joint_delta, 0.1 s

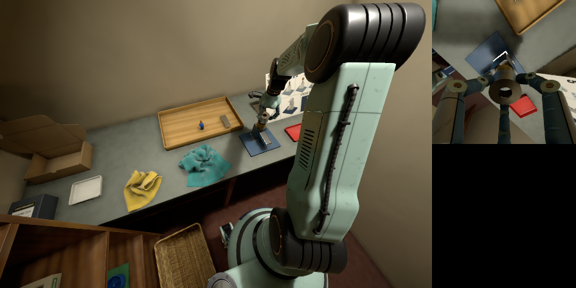R joints 24 29 96 3 50 38, 473 -214 1000, 0 0 -100, 44 -90 1, 46, tips 0 -29 146, 28 16 146, -28 17 146. Torso joints 304. Base. Head -18 56. Camera 38 188 1544, 53 -17 -83, -31 -95 0

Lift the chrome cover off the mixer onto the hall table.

R479463505496533524485t500531484i463479476m537478477 B500500500
